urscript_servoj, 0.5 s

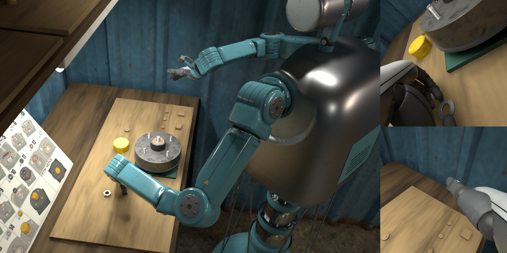R joints 77 -4 -87 84 36 -85 136, 494 144 214, 16 53 -83, 81 -55 -19, 28, tips 55 104 74, 27 140 101, 4 154 102. L joints -13 44 13 92 70 -55 -45, 364 452 8, 0 0 -100, -89 46 0, 16, tips 17 -25 106, 17 -68 107, 6 -43 75. Torso joints 405. Base. Camera -364 869 962, 56 -54 -63, -65 -76 7
servoj([1.3503, -0.0784, -1.5120, 1.4641, 0.6197, -1.4892, 2.3700]) # right
rq_move(181) # right
set_thumb([0.055, 0.104, 0.074]) # right
set_index([0.027, 0.140, 0.101]) # right
set_middle([0.004, 0.154, 0.102]) # right
servoj([-0.2201, 0.7594, 0.2271, 1.5980, 1.2303, -0.9654, -0.7812]) # left
rq_move(213) # left
set_thumb([0.017, -0.025, 0.106]) # left
set_index([0.017, -0.068, 0.107]) # left
set_middle([0.006, -0.043, 0.075]) # left
set_torso([0.405])
set_base([0.000, 0.000, 0.0000])

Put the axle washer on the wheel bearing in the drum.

servoj([1.3505, -0.0794, -1.5121, 1.4628, 0.6196, -1.4890, 2.3697]) # right
set_thumb([0.056, 0.104, 0.074]) # right
set_index([0.027, 0.144, 0.096]) # right
servoj([-0.2191, 0.7592, 0.2261, 1.5954, 1.2302, -0.9655, -0.7829]) # left
rq_move(223) # left
set_thumb([0.017, -0.026, 0.107]) # left
set_index([0.018, -0.065, 0.108]) # left
set_middle([0.006, -0.043, 0.074]) # left
set_base([0.000, 0.000, 0.0003])
